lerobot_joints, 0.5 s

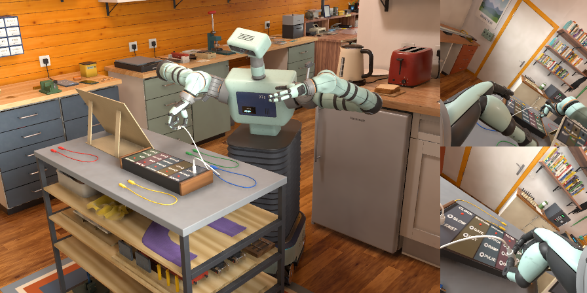R joints 127 54 -91 86 114 -112 137, 640 -163 164, 4 3 -100, 73 -68 1, 2, tips 15 28 90, 16 48 91, 5 38 53. L joints 53 88 -4 115 130 -46 88, 515 188 301, -3 -98 -17, -99 0 13, 81, tips 13 10 103, 18 -89 104, 3 -89 105. Torso joints 111. Base. Camera 2206 635 748, -87 -35 -35, -36 93 -4
{"right_j1.pos": 127.3, "right_j2.pos": 54.4, "right_j3.pos": -91.3, "right_j4.pos": 86.4, "right_j5.pos": 114.0, "right_j6.pos": -112.3, "right_j7.pos": 137.1, "right_grip.pos": 3, "right_thumb_x.pos": 14.5, "right_thumb_y.pos": 27.9, "right_thumb_z.pos": 89.8, "right_index_x.pos": 16.2, "right_index_y.pos": 47.6, "right_index_z.pos": 91.2, "right_middle_x.pos": 5.3, "right_middle_y.pos": 37.6, "right_middle_z.pos": 52.8, "left_j1.pos": 52.7, "left_j2.pos": 87.5, "left_j3.pos": -4.1, "left_j4.pos": 115.0, "left_j5.pos": 129.8, "left_j6.pos": -45.8, "left_j7.pos": 87.8, "left_grip.pos": 100, "left_thumb_x.pos": 12.7, "left_thumb_y.pos": 10.3, "left_thumb_z.pos": 103.3, "left_index_x.pos": 17.8, "left_index_y.pos": -89.0, "left_index_z.pos": 104.3, "left_middle_x.pos": 3.4, "left_middle_y.pos": -89.5, "left_middle_z.pos": 105.3, "t1.pos": 110.7, "forward.pos": 0.0, "left.pos": 0.0, "turn_left.pos": 0.0}

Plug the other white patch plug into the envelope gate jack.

{"right_j1.pos": 118.8, "right_j2.pos": 57.4, "right_j3.pos": -80.5, "right_j4.pos": 82.8, "right_j5.pos": 94.8, "right_j6.pos": -88.4, "right_j7.pos": 127.4, "right_grip.pos": 0, "right_thumb_x.pos": 17.0, "right_thumb_y.pos": 42.9, "right_thumb_z.pos": 81.9, "right_index_x.pos": 18.4, "right_index_y.pos": 33.4, "right_index_z.pos": 83.0, "right_middle_x.pos": 5.3, "right_middle_y.pos": 37.6, "right_middle_z.pos": 52.7, "left_j1.pos": 52.7, "left_j2.pos": 87.5, "left_j3.pos": -4.1, "left_j4.pos": 115.0, "left_j5.pos": 129.8, "left_j6.pos": -45.8, "left_j7.pos": 87.9, "left_grip.pos": 100, "left_thumb_x.pos": 12.7, "left_thumb_y.pos": 10.3, "left_thumb_z.pos": 103.3, "left_index_x.pos": 17.8, "left_index_y.pos": -89.0, "left_index_z.pos": 104.3, "left_middle_x.pos": 3.4, "left_middle_y.pos": -89.5, "left_middle_z.pos": 105.3, "t1.pos": 110.7, "forward.pos": 0.0, "left.pos": 0.0, "turn_left.pos": 0.0}
